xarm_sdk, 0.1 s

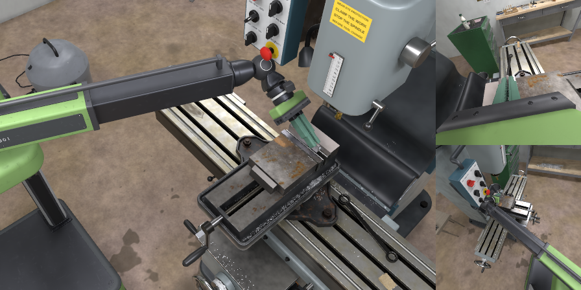R 602 814 1058, 85 3 -53, 4 -100 0, 5. Camera 995 102 2047, -45 40 -80, 65 76 1
arm.set_servo_cartesian([601.8, 814.1, 1057.5, 179.5, -57.9, 2.4])
arm.set_gripper_position(40)

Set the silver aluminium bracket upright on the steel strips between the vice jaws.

arm.set_servo_cartesian([625.0, 815.5, 1058.4, 179.4, -57.9, 0.6])
arm.set_gripper_position(0)
